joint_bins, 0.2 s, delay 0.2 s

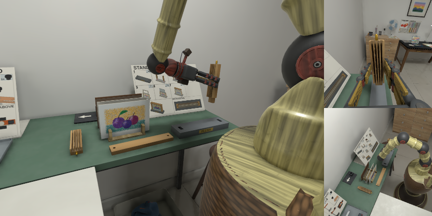R joints 7 20 32 106 -71 79 -29, 413 -302 1008, -33 -89 -30, -94 31 11, 39. Torso joints 211. Base. Camera 16 414 1163, 66 -67 -35, -71 -71 3

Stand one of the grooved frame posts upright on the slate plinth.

134 141 136 121 119 127 146 55 128 128 128 128
